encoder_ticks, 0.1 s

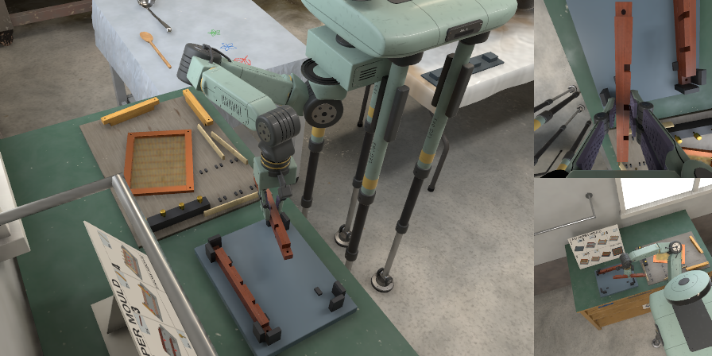R joints 25 111 -70 117 -62 97 21, 527 243 122, -1 -1 -100, 97 -24 0, 19. Torso joints 570. Base. Camera 963 899 990, -38 -60 -70, -86 50 4
2336,3313,1248,3377,1346,3154,2285,19,570,0,0,2048

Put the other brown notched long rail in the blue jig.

2217,3321,1214,3317,1328,3145,2246,0,570,0,0,2048
